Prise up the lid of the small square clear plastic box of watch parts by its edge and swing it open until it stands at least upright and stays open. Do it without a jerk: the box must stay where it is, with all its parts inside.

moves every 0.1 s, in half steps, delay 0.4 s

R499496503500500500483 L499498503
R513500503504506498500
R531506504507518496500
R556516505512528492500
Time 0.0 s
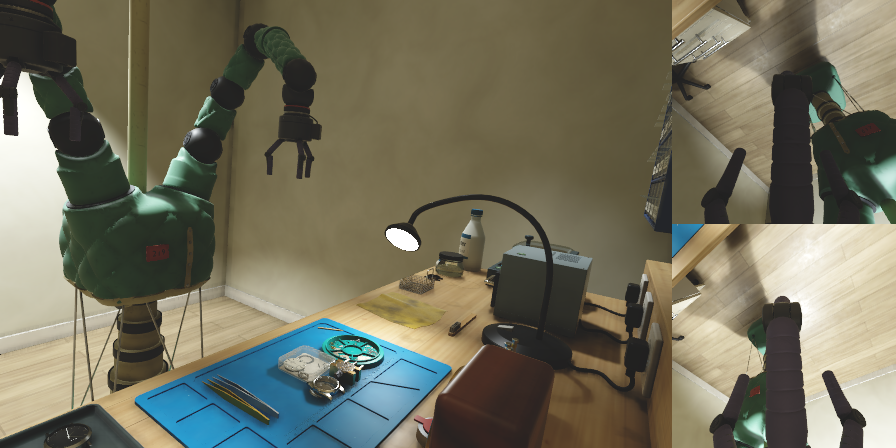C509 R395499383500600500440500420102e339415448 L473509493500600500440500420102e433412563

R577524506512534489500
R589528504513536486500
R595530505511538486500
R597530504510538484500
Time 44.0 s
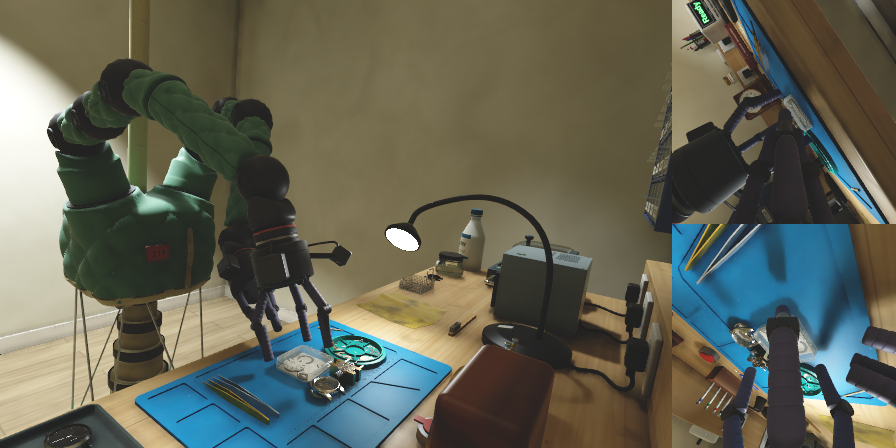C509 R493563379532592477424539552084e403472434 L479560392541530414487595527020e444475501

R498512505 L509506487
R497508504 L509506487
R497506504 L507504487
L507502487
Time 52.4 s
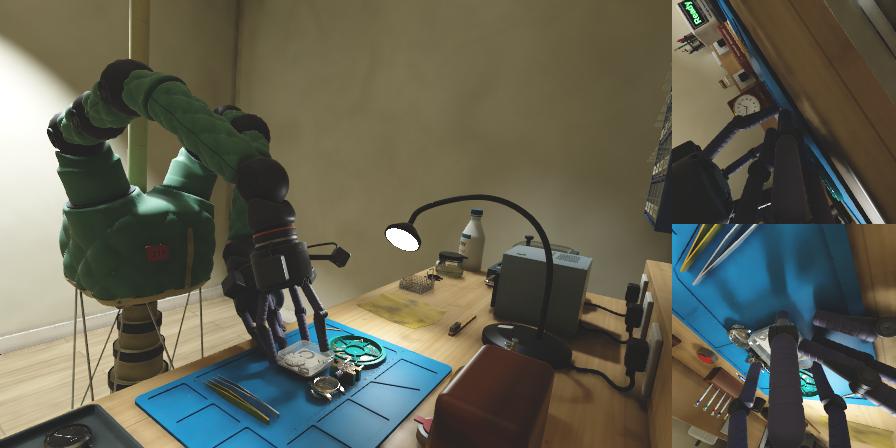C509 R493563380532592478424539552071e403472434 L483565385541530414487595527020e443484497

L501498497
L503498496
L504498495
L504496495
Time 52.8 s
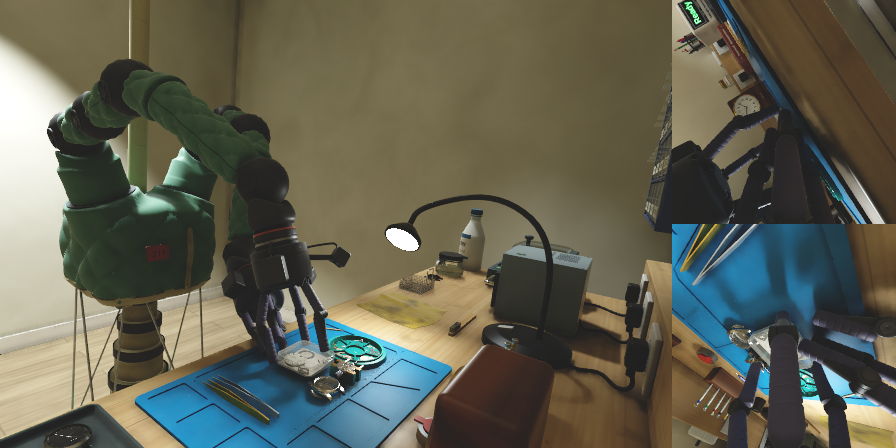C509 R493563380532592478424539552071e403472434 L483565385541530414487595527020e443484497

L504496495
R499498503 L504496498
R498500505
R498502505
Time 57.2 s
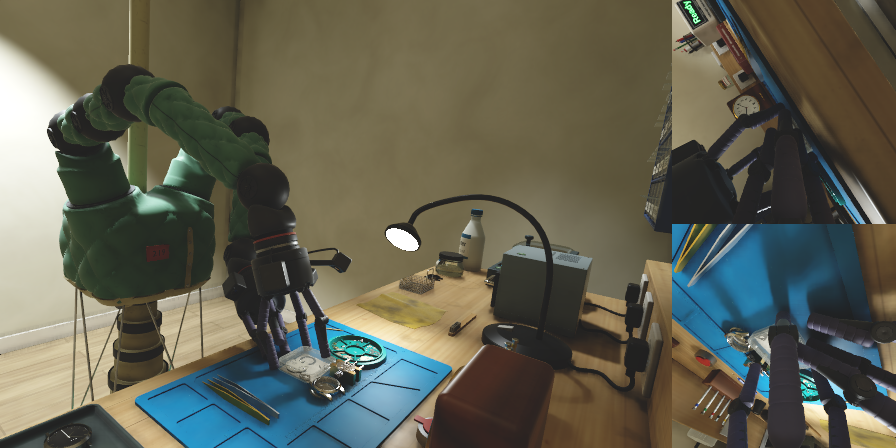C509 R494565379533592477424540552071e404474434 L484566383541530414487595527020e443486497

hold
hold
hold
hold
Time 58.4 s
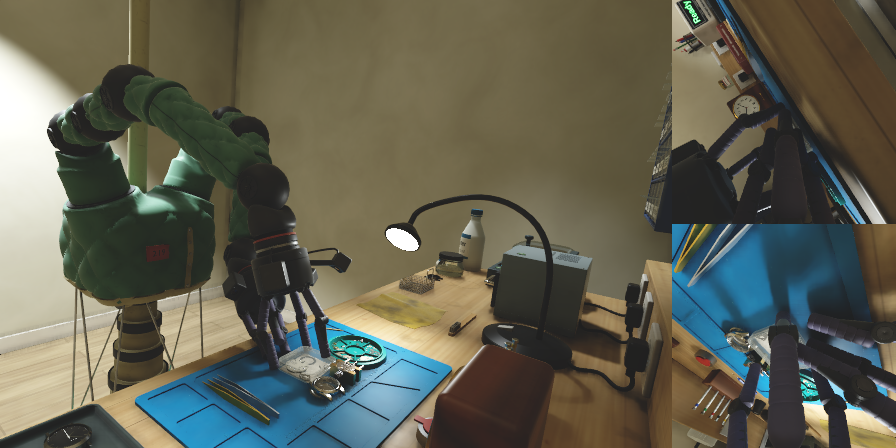C509 R494565379533592477424540552071e404474434 L484566383541530414487595527020e443486497

R496492506 L483480524474470529500
R496490505 L484486522473468532500
R497488504 L488488515473466532500
R499486503 L489490510473466532500
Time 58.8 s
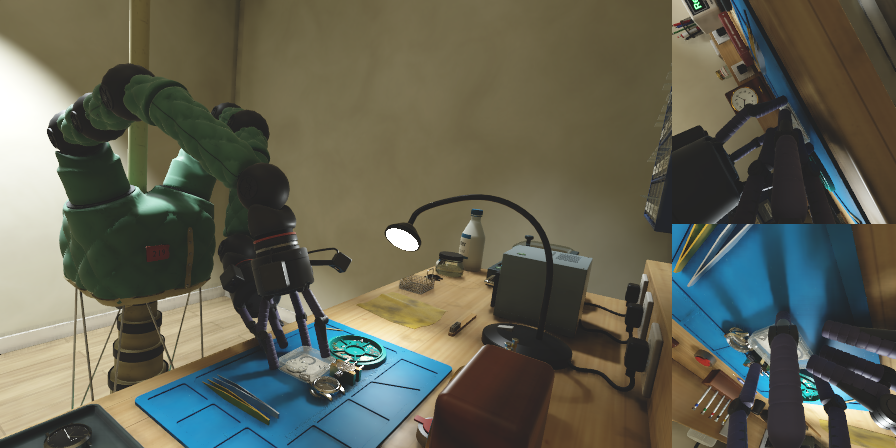C509 R494565379533592478424540552071e404474434 L482564386544529415481595523020e443482498

R499488503 L494490505473466532500
R499488503 L496492502473466532500
L498494501473466532500
R499492503 L499494498473466532500
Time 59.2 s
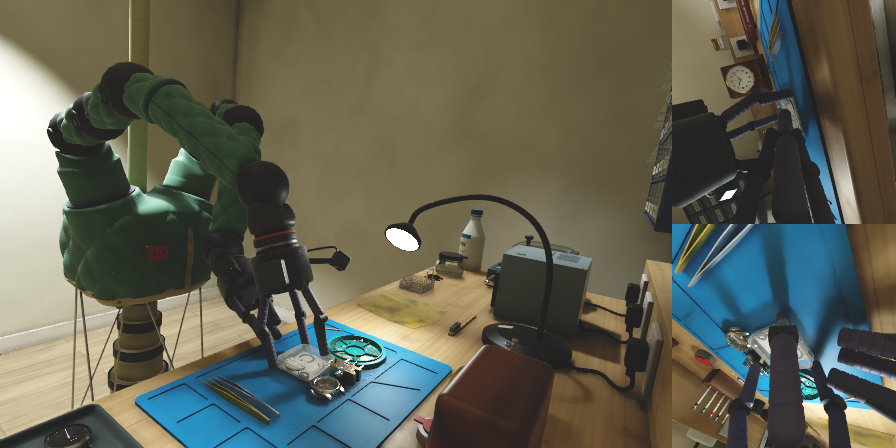C509 R493565380532592478424539552071e404473434 L480561390554526420461592503020e439480497

L503492496472466532500
R499494503 L504492495472466532500
L504496495473468532500
L508496494474468529500
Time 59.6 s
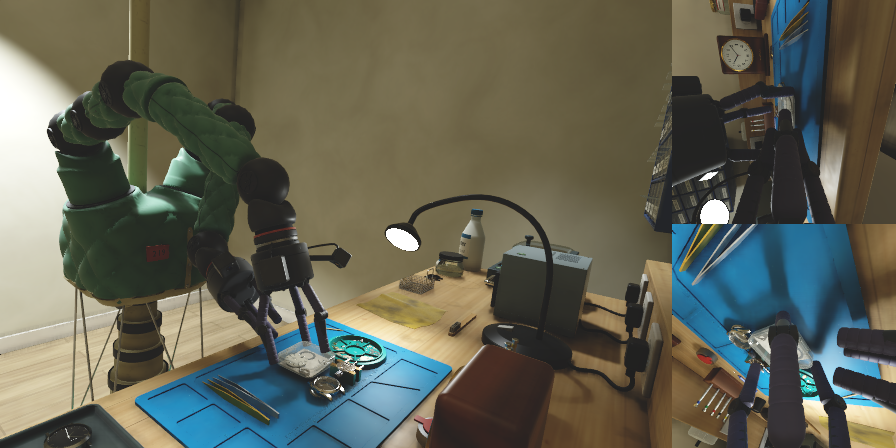C509 R493564380532592478424539552071e403473434 L479561390564525427447583482020e435480494

L512500494476470528500
L514500493478472527500
L518504491479474524500
L518504491481478521500
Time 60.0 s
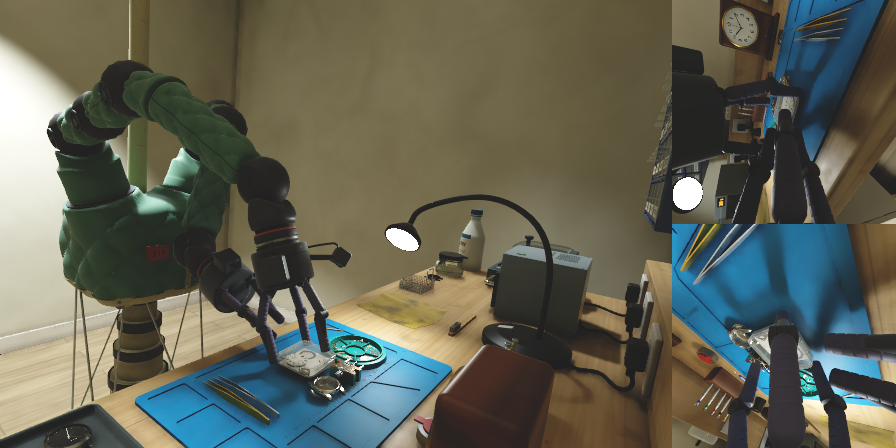C509 R493563380532592478424539552071e403472434 L480560389571527436439568461020e430482491

L518508491488484515500
L517506494491490509500
L515504494
L512504496
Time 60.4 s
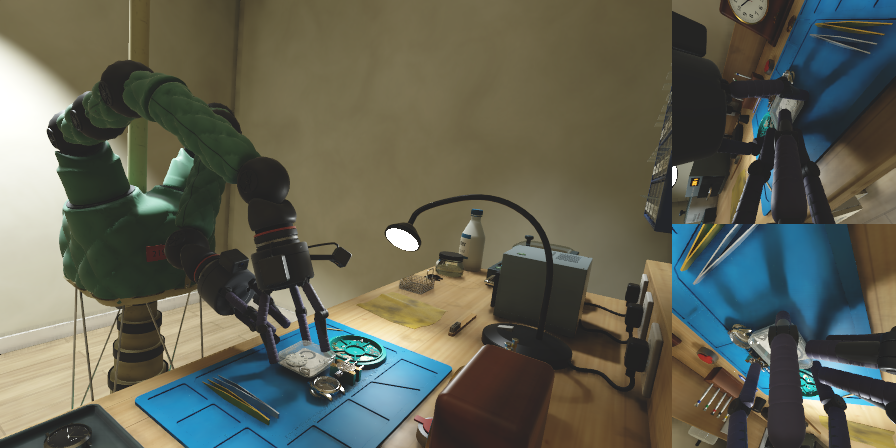C509 R493563380532592478424539552071e403472434 L483561387577531443437554444020e428485488

hold
hold
hold
hold
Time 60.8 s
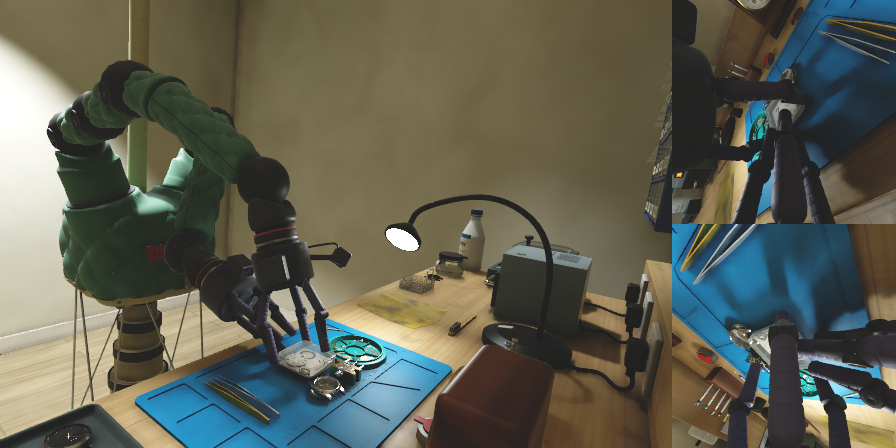C509 R493563380532592478424539552071e403472434 L485563385578532446438548438020e427489487

hold
hold
hold
hold
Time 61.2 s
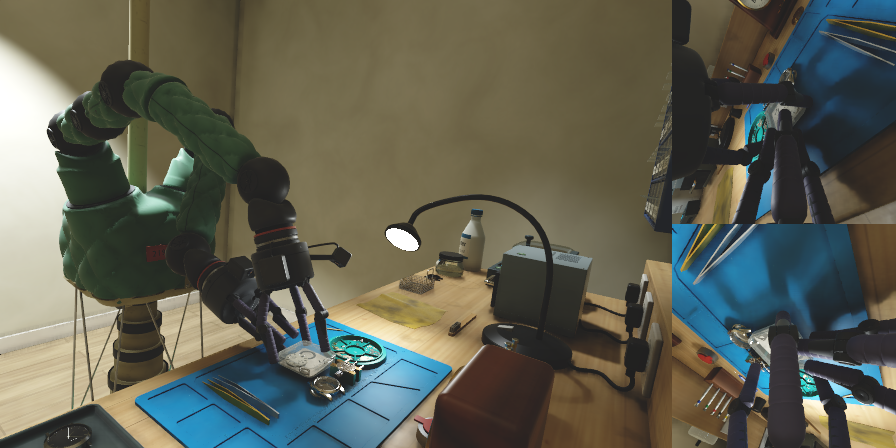C509 R493563380532592478424539552071e403472434 L486563385578532446438548438020e427490487

hold
hold
hold
hold
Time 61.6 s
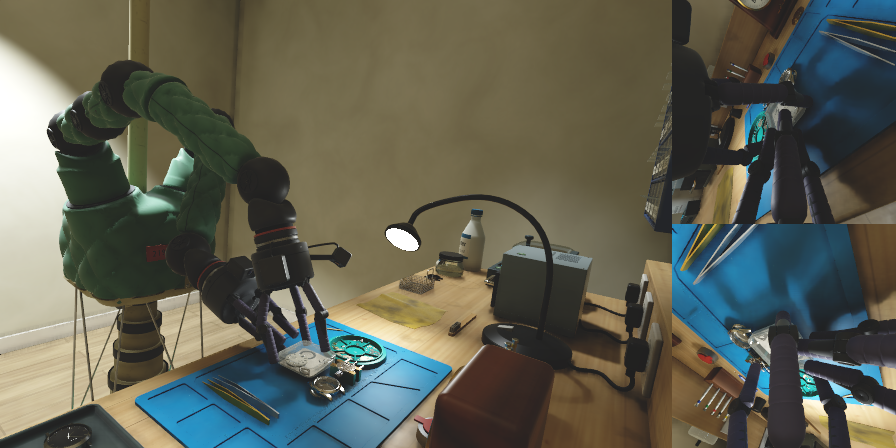C509 R493563380532592478424539552071e403472434 L486563385578532446438548438020e427490487

hold
hold
hold
R497494504 L504498503
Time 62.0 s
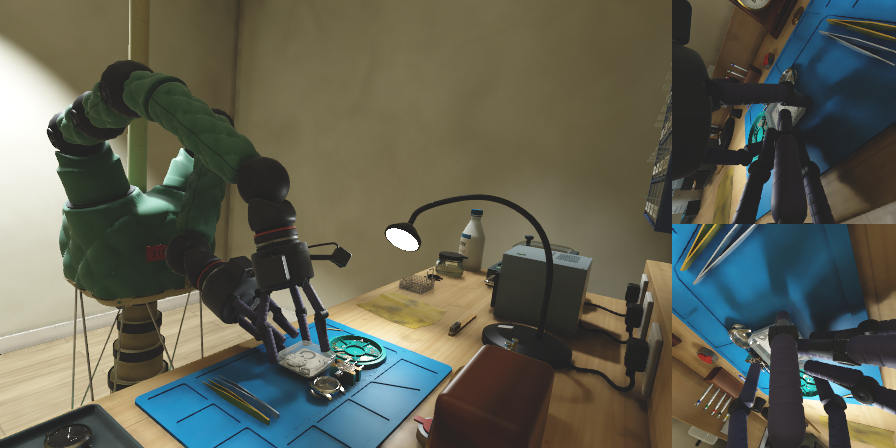C509 R493563380532592478424539552071e403472434 L486563385578532446438548438020e427490487

L505498502
R497492504 L509498500
L508498498
L508496498
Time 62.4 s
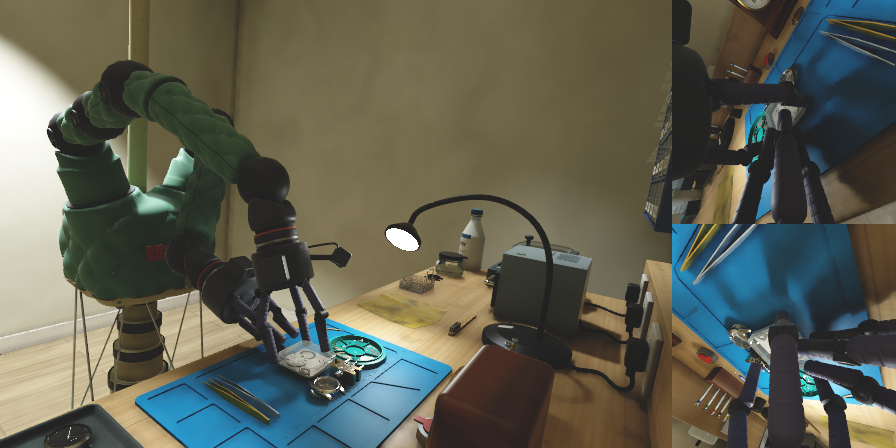C509 R493563380532592478424539552071e403472434 L486563385578532446438548438020e427490487

L506498499
L504498500
L504498500
R498498505 L504498500
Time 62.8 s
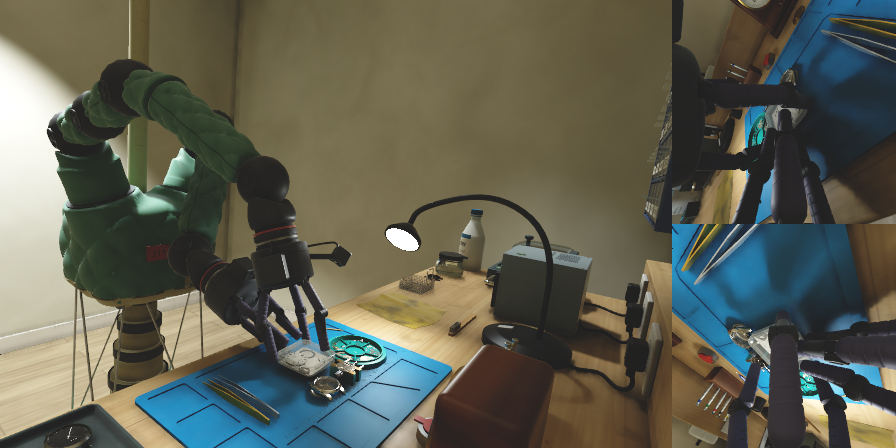C509 R493563380532592478424539552071e403472434 L487563384578532446438548438020e427491486

R498500505
R496502506
R496504506
R496506506
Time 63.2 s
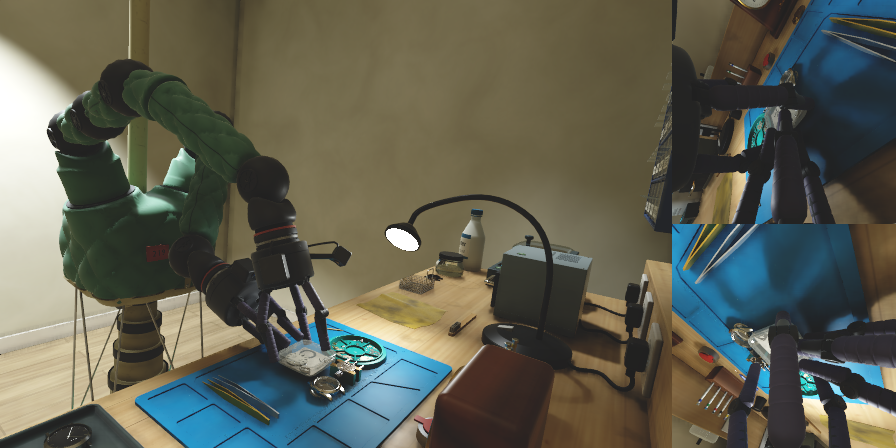C509 R493563379533592478424540552071e403472434 L488564383578532446438548438019e427492486

R496508506
R496510506
R496510505
R496510505
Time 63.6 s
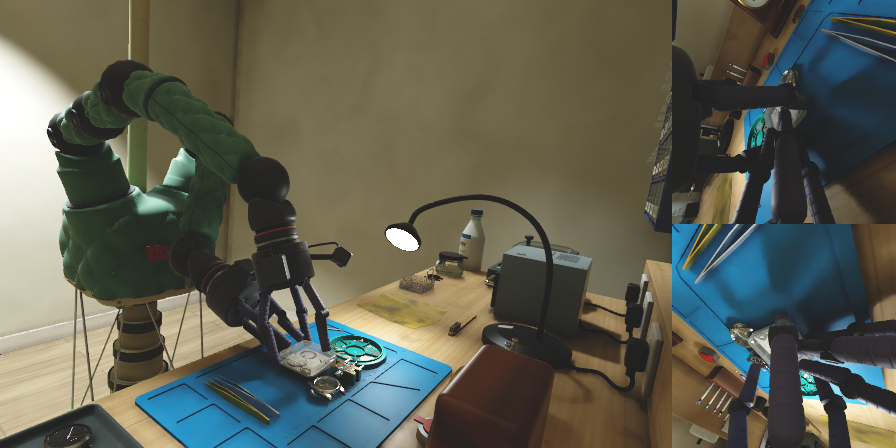C509 R494563379533592477424540552071e403472434 L488564383578532447438548438020e427492486

R496510505
hold
hold
hold
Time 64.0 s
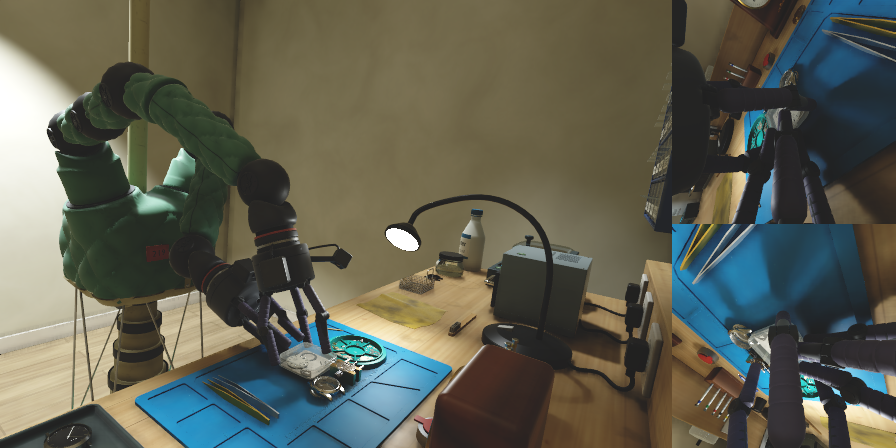C509 R494564379533592478424540552071e404473434 L488564383578532447438548438020e427492486

hold
hold
hold
hold
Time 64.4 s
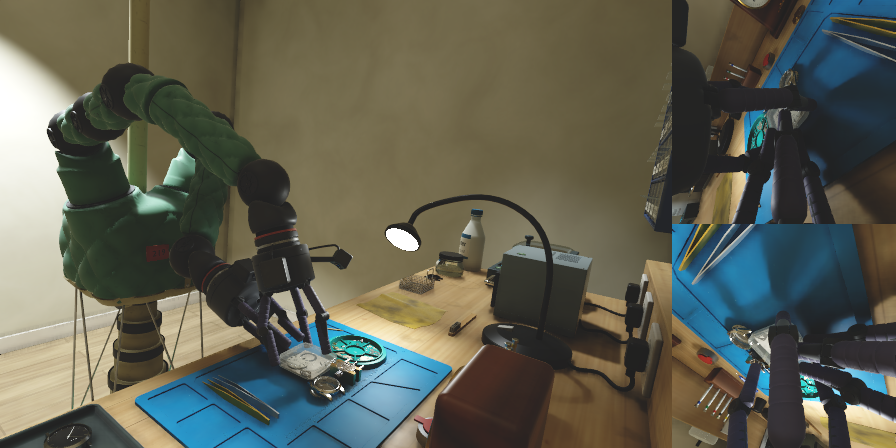C509 R494564379533592478424540552071e404474434 L488564383578532446438548438020e427493486

hold
hold
hold
hold
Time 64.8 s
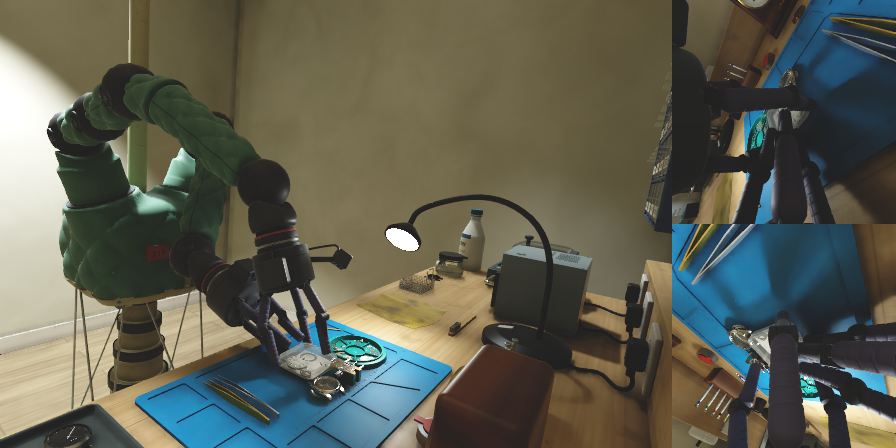C509 R494564379533592478424540552071e404474434 L488564383578532446438548438020e427493486

hold
R496510505
hold
R496512505
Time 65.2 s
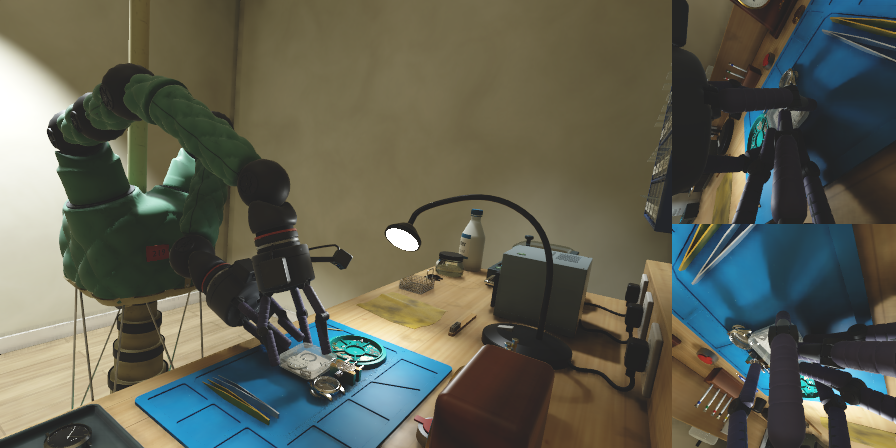C509 R494564379533592478424540552071e404474434 L488564383578533446438548438020e427493486

R496514505
hold
R497516504
hold
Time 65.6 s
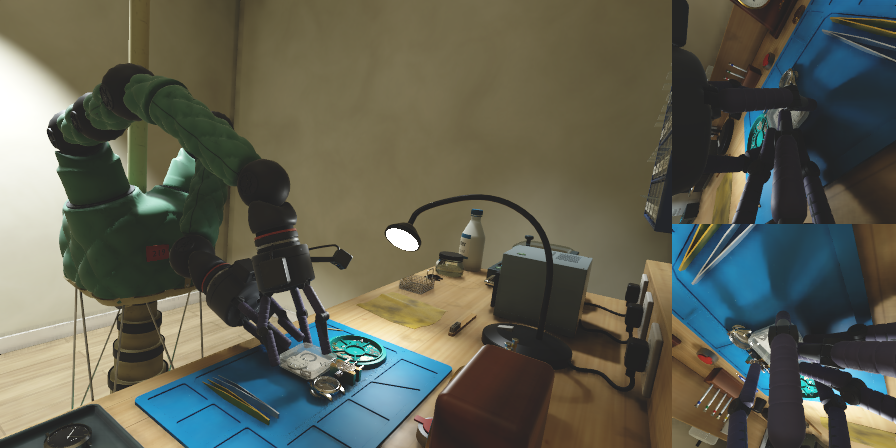C509 R494564379533592478424540552071e404474434 L488564383578533446438548438020e427493486

R497518504
hold
R497520504
hold
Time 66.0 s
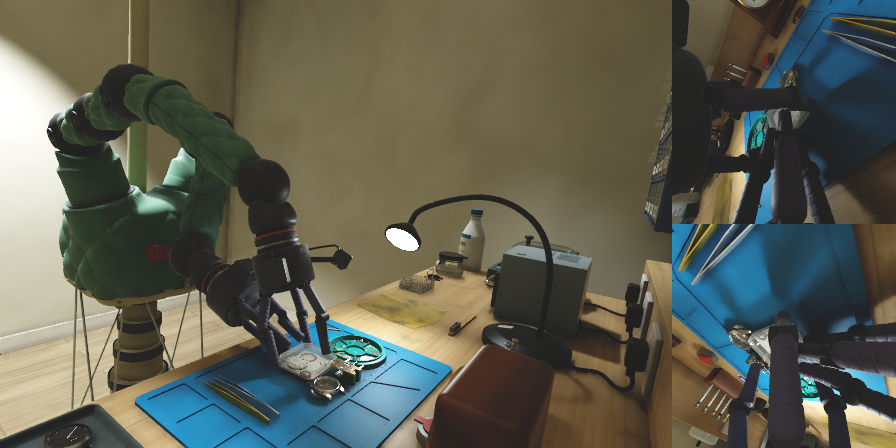C509 R494564379533592478424539552071e404474434 L488564383578533446438548438020e427493486

hold
hold
hold
hold
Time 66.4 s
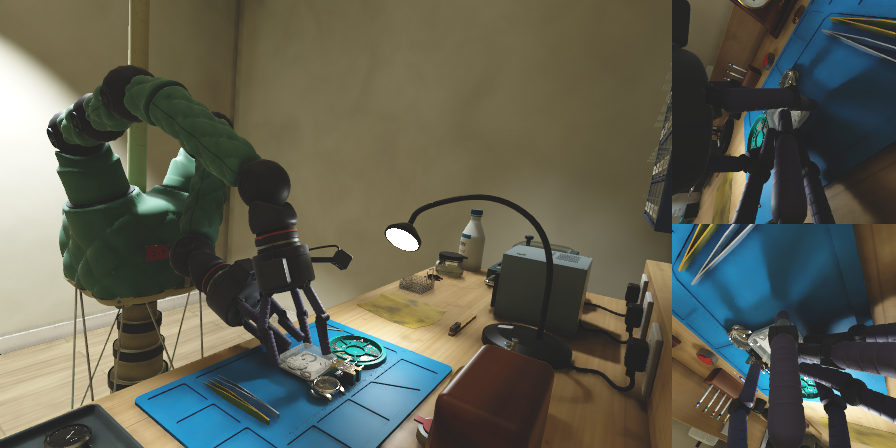C509 R494564379532592478424539552071e404475434 L488564383578533446438548438020e427493486

hold
hold
hold
hold
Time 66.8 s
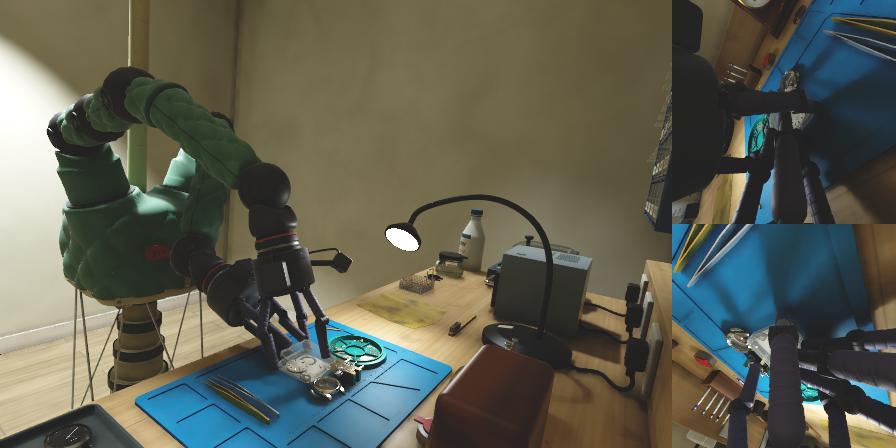C509 R494565379532592478424539552071e404475434 L488564383578532446438548438020e427493486

hold
hold
hold
hold
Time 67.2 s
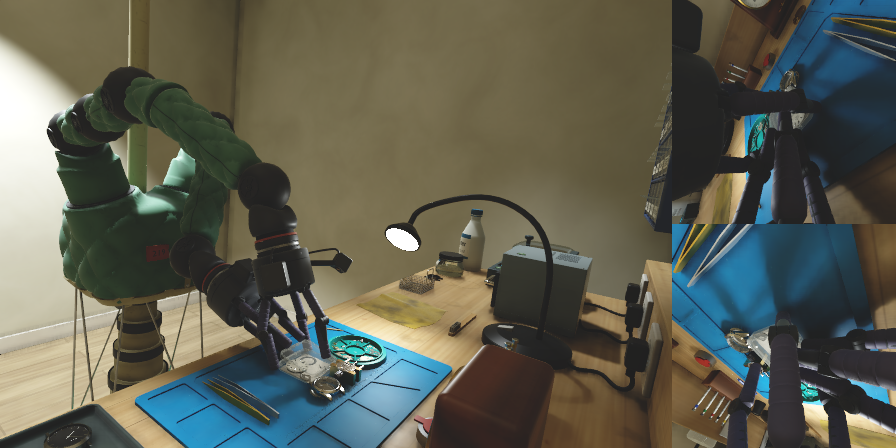C509 R494565379532592478424539552071e404475434 L488564383578532446438548438020e427493486

hold
hold
hold
hold
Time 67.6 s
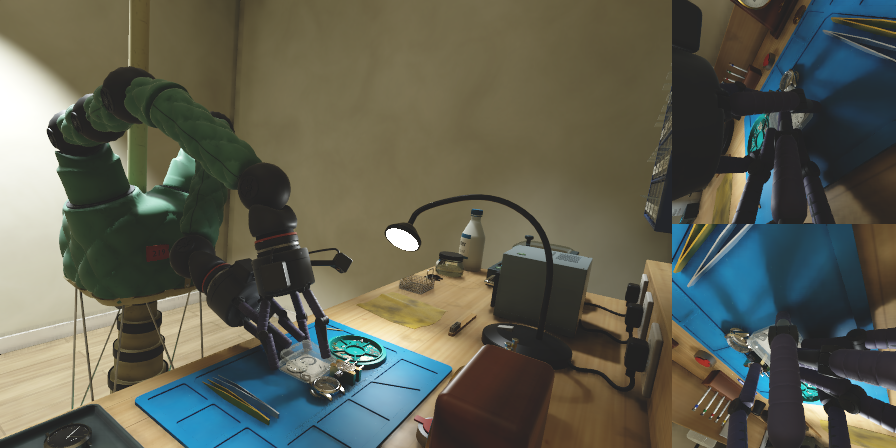C509 R494565379532592478424539552071e404475434 L488564383578532446438548438020e427493486

hold
hold
hold
hold
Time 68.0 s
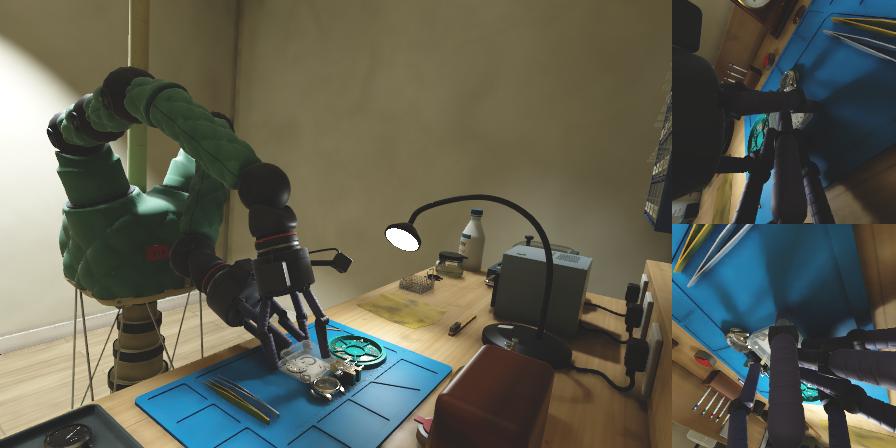C509 R494565379532592478424539552071e404475434 L488564383578532446438548438020e427493486

hold
hold
hold
hold
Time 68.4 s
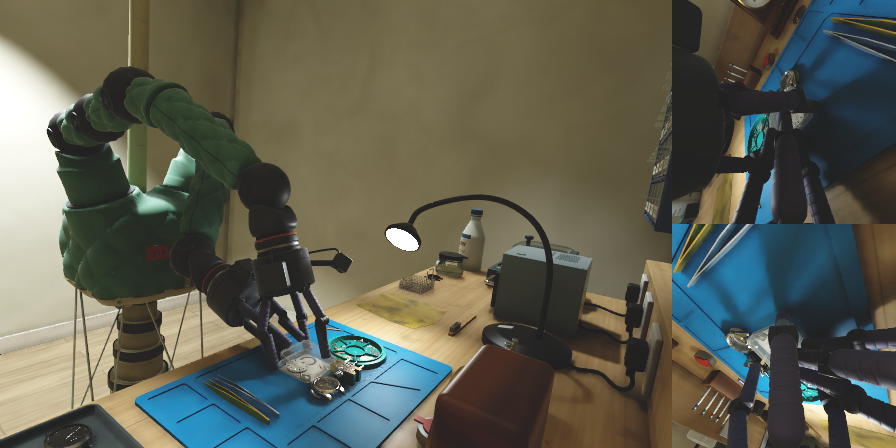C509 R494565379532592478424539552071e404475434 L488564383578532446438548438020e427493486

hold
hold
hold
hold
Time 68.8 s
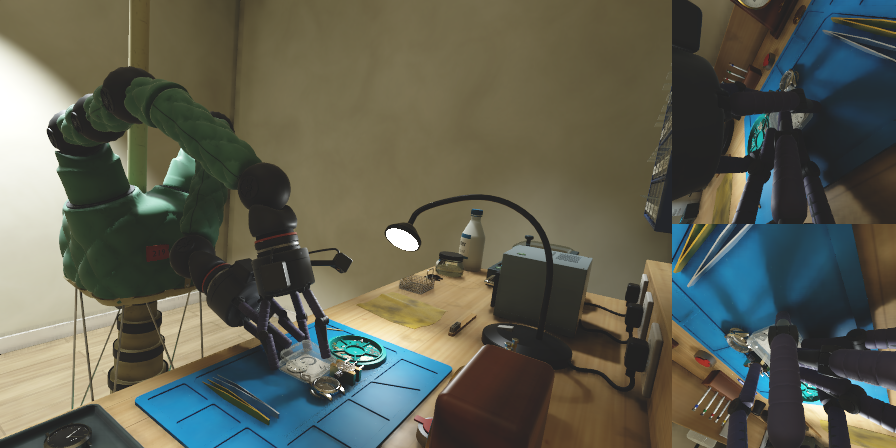C509 R494565379532592478424539552071e404475434 L488564383578532446438548438020e427493486

hold
hold
hold
hold
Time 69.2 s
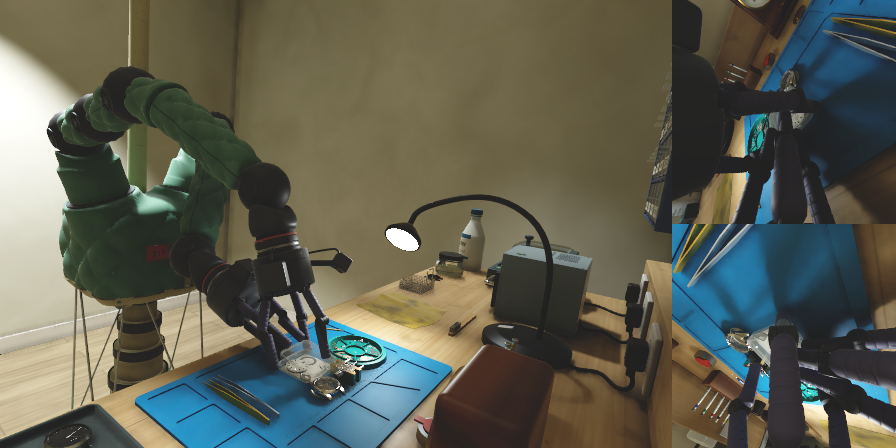C509 R494565379532592478424539552071e404475434 L488564383578532446438548438020e427493486

hold
hold
hold
hold
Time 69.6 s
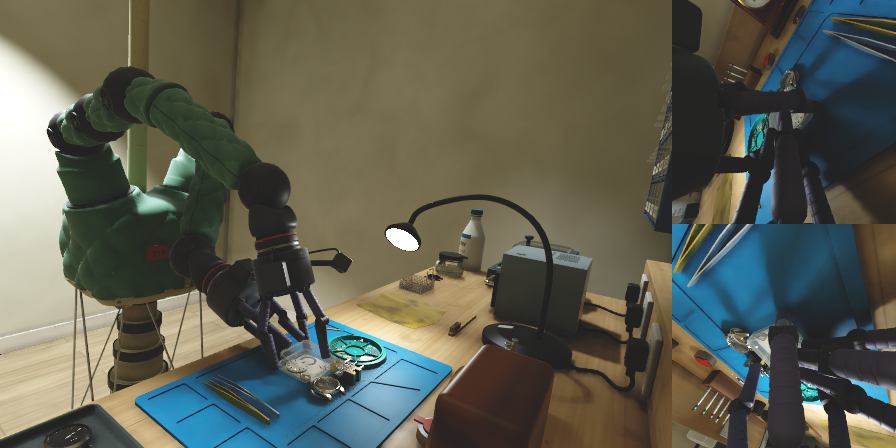C509 R494565379532592478424539552071e404475434 L488564383578532446438548438020e427493486

R498506505 L499496503
R498502505 L497494504
R498498505 L497492504
R498496505
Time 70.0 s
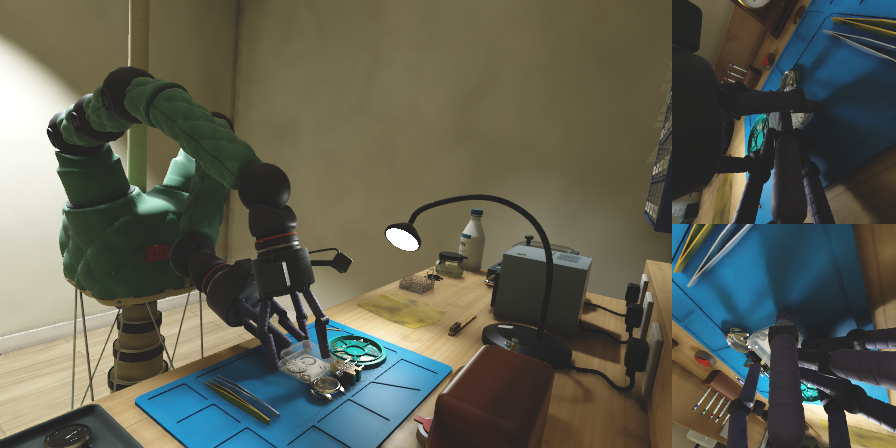C509 R494565379532592478424539552071e404475434 L488564383578532446438548438020e427493486

R496494506 L498492505
L496494506
R495494507 L497494508
R496494506 L496496509
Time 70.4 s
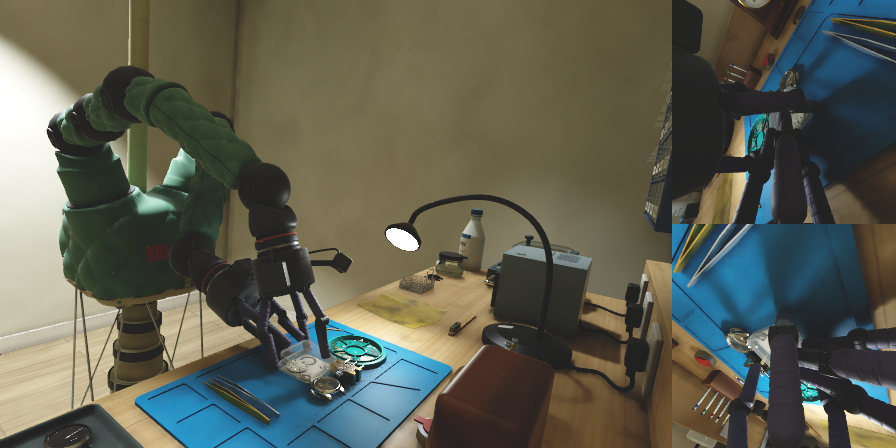C509 R494565379532592478424539552071e404475434 L488564383578532446438548438020e427492486

R496496506
R496498506
R496498506 L498496505
R498496505500500500518
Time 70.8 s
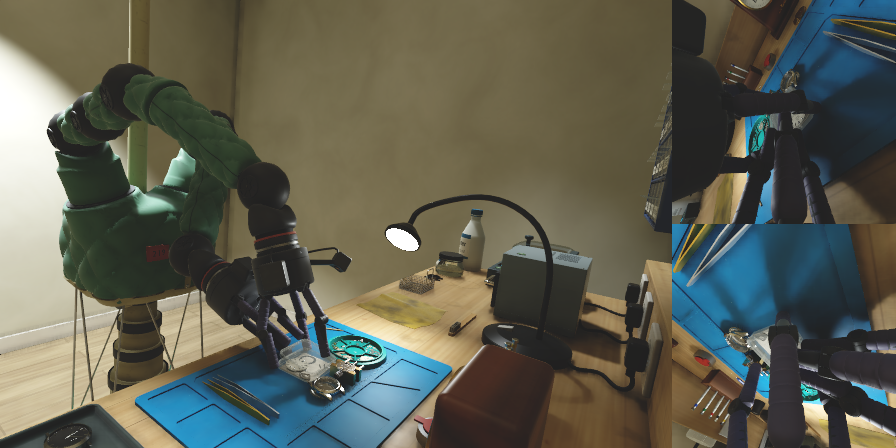C509 R493565380532592478424539552071e404474434 L488563384578532446438548438020e427491486

R498496505
hold
hold
hold
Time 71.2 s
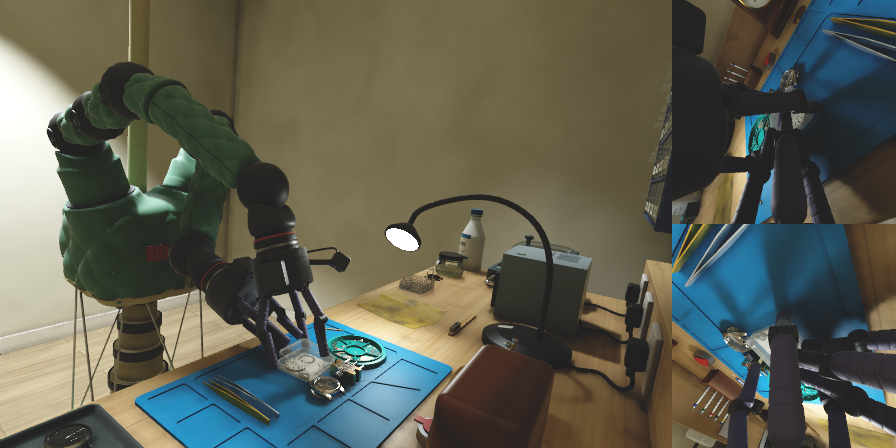C509 R493565380532592478424539552071e404473434 L487563384578532446438548438020e428491487

hold
hold
hold
hold
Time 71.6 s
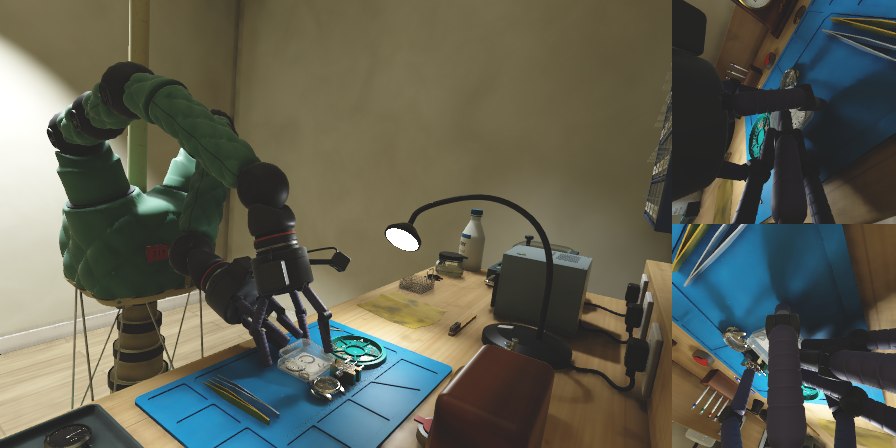C509 R493565380532592478424539552089e404473434 L487563384578532446438548438020e428491487

hold
R497482504
R494466505500500500513
R488436506 L501494502
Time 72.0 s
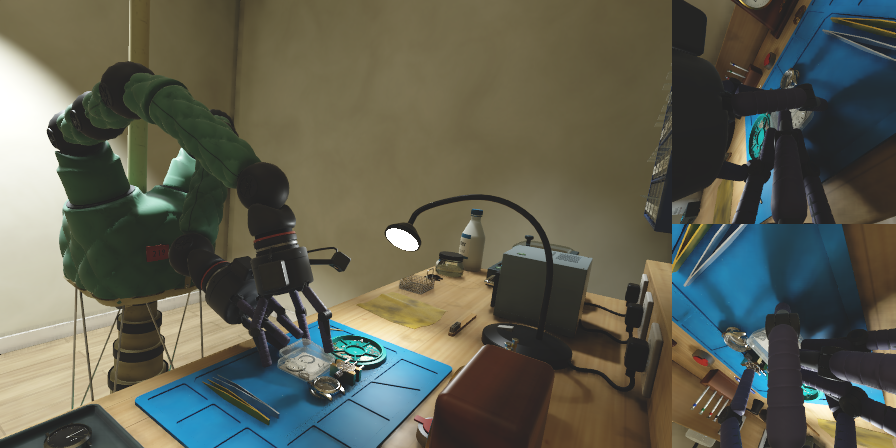C509 R493565380532592478424539552089e404473434 L487563384578532446438548438020e428491487

R480412510
R471388510 L501490502
R463370510 L501490502
R454360508 L503486501
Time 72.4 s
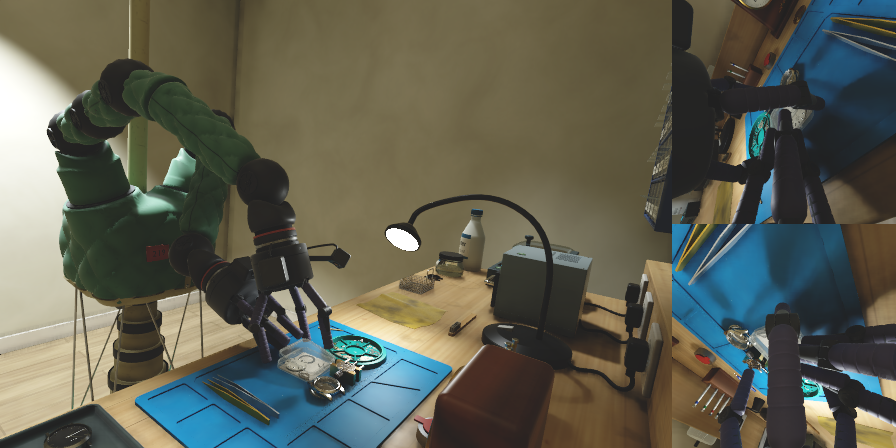C509 R493563380532592478424539552089e403472434 L487563384578532446438548438020e428491487

R449356506 L503484501500500500507
R446360505 L506482499500502500500
R445366503 L508480498500504500500
R447382502 L510478497497508499500
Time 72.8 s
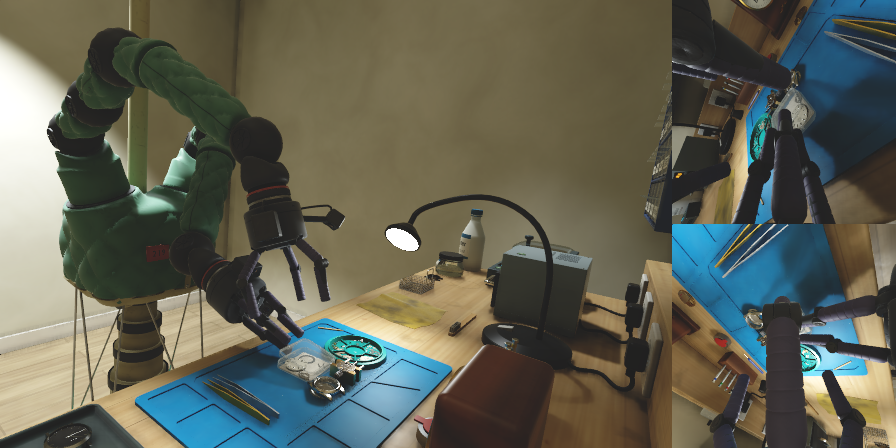C509 R489547381533592478424539552102e398459435 L488562384578532446438548438020e428491487

R454400501 L512474496497510499500
R462424501 L513472495496512497500
R473446500 L514470493495512496500
R483466502 L516468492495514496500
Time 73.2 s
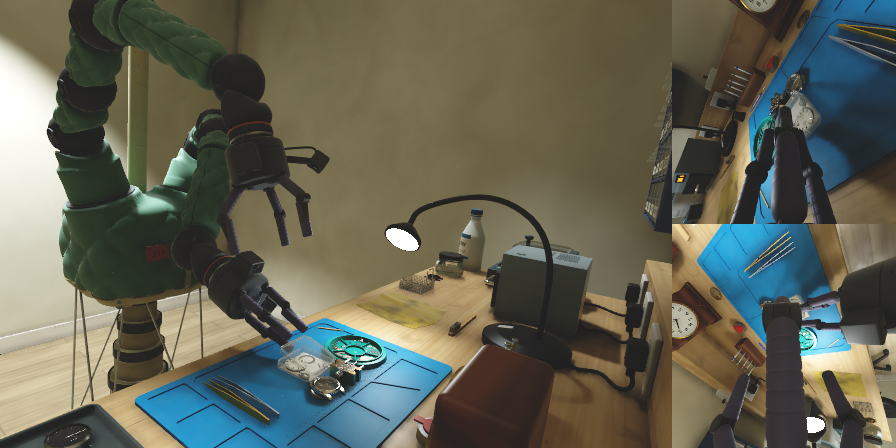C509 R481526382533592478424540552102e389444437 L489560383577532446437548439027e428489487

R489478501 L516470492495514496500
L517474494497514495500
R495492503 L515478494497512495500
L510484497
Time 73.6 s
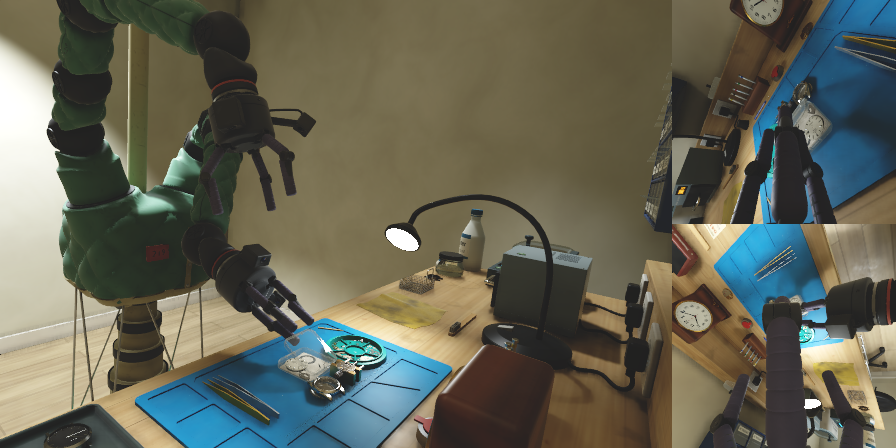C509 R475514382533592478424539552102e382436439 L491556382575530440434548442027e430487488

hold
R499496503
hold
hold
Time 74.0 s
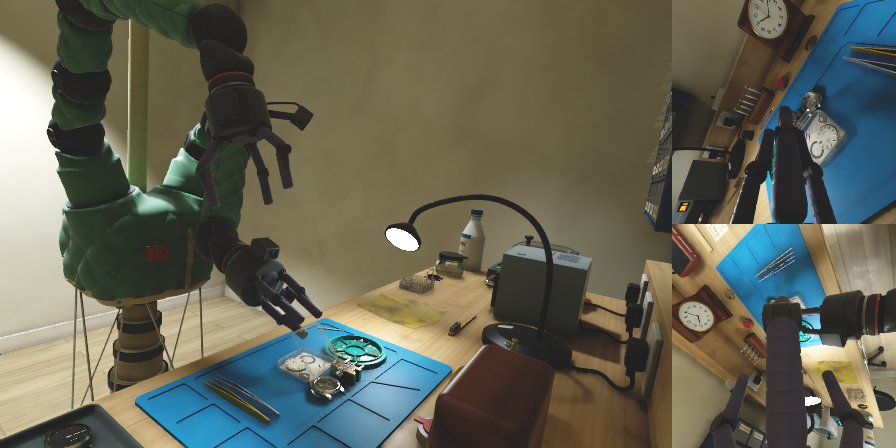C509 R474513381532592478424539552102e381434439 L493553380571527435432548445027e433486490

L504492500497504499500
L512486496497508499500
L519482493496510497500
L523480488496512497500
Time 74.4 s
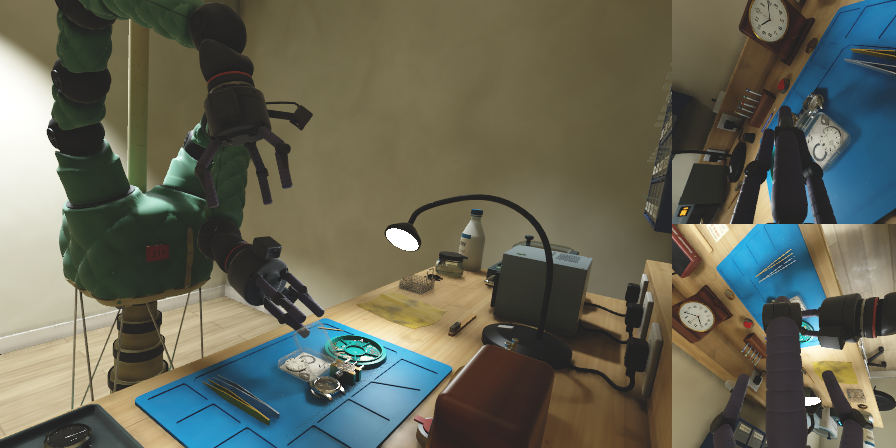C509 R474513381532592478424539552102e381434439 L494553380570527434431549446027e434486490

L526482485496512497500
L528486484496510497500
L527490486498510496500
L525492487
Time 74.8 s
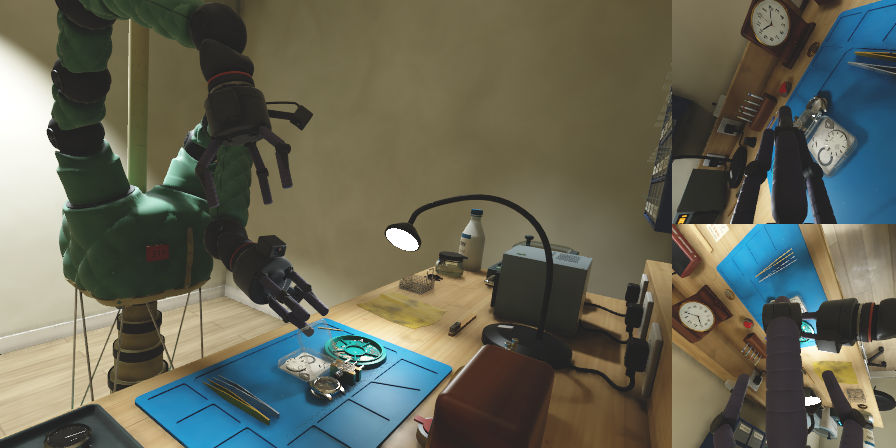C509 R474513381532592478424539552102e381434439 L496551379568525431430548448027e435486491

L520496492499506498500
L517498494
L513496495
L508498498
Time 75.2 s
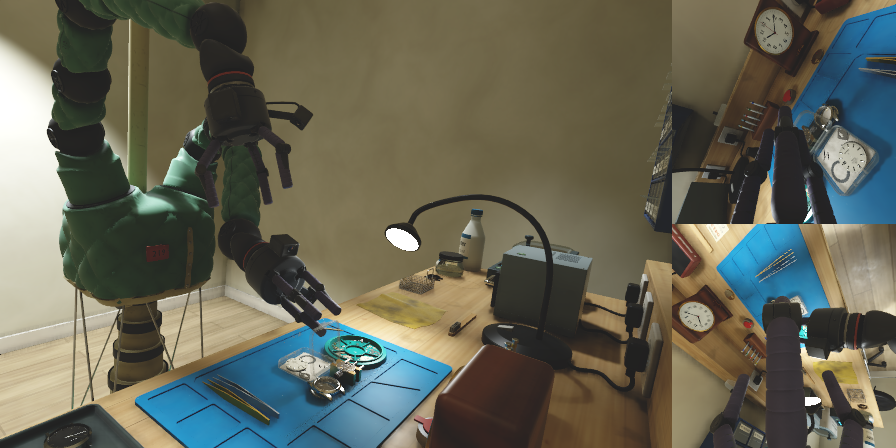C509 R474513381532592478424539552102e381434439 L500550376564523427427549451027e437489491

hold
L501496502
hold
hold
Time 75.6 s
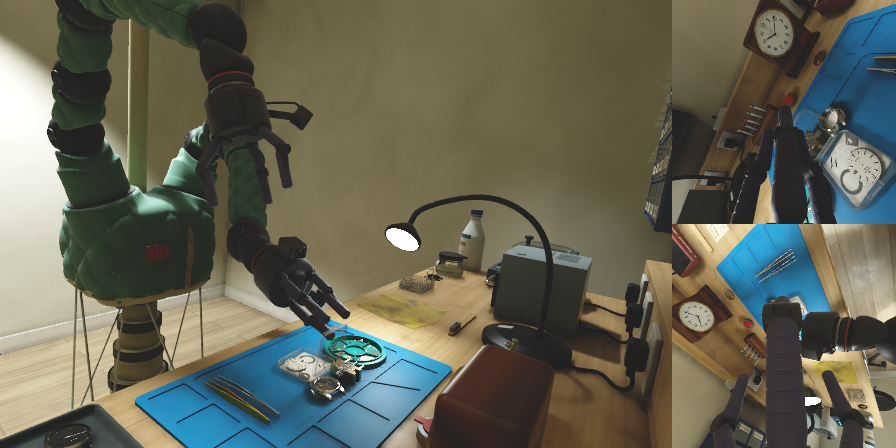C509 R474513381532592478424539552102e381434439 L503550374563523426427549453027e438492491

L492496511
L483494520
L467488537500502500500
L452478556500504500500
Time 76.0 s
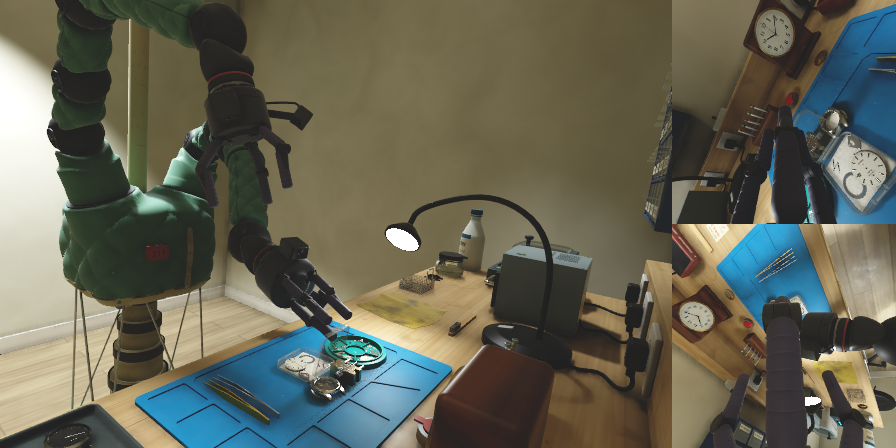C509 R474513381532592478424539552102e381434439 L503550374563523426427549453027e438493491

L443468577498506501500
L436458591498510501540
L436454603500512500540
L438452608500512500540
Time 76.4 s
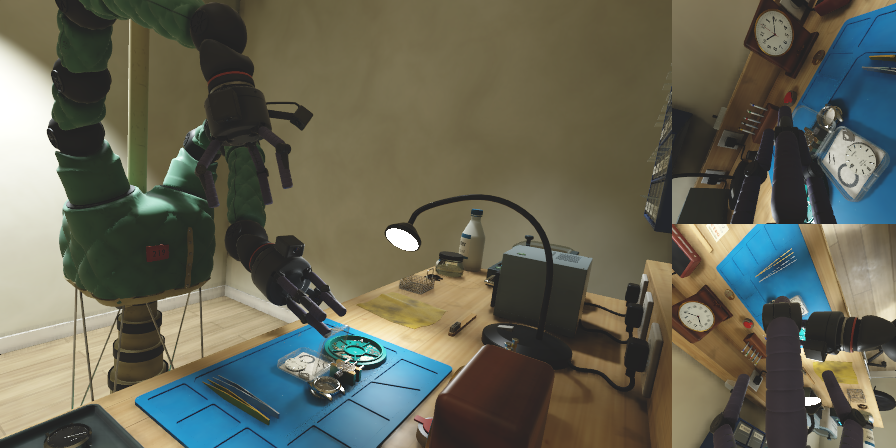C509 R474513381532592478424539552102e381434439 L501550376563523426427549453027e438490492

L445456602500512500540
L453462593500508500540
L464470575500506500540
L473478557500504500540
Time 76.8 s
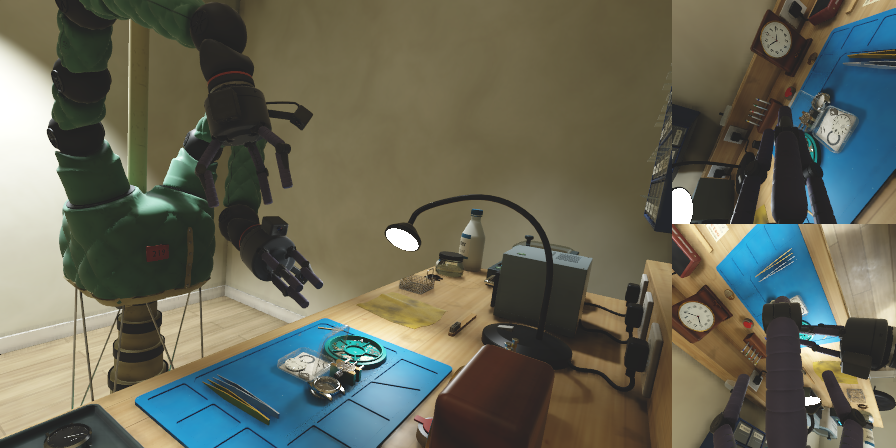C509 R474513381532592478424539552102e381434439 L491544390559522422424549457027e440473499

L484486535500502500535
L491492518
hold
hold
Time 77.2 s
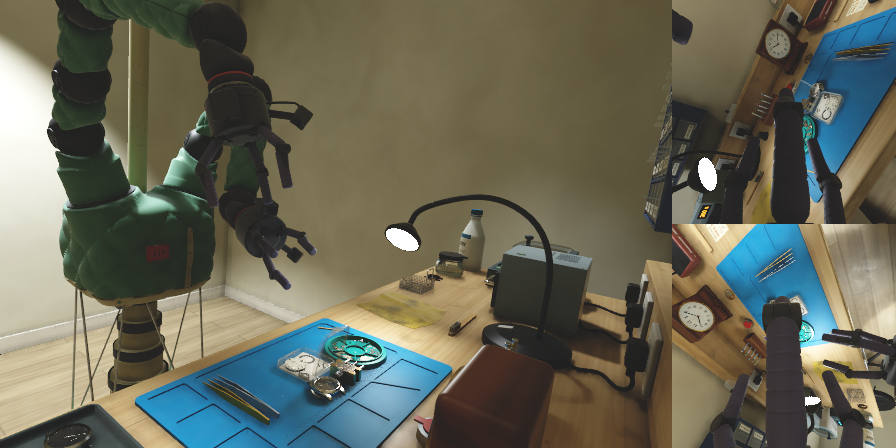C509 R474513381532592478424539552102e381434439 L485539402556523420423549460067e441460509

hold
hold
hold
hold
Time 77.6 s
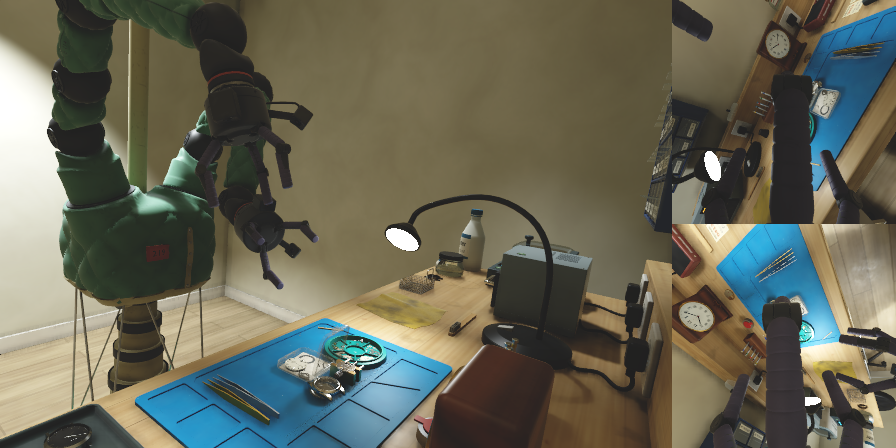C509 R474513381532592478424539552102e381435439 L483538406555523420422549461102e441457512

hold
hold
hold
hold
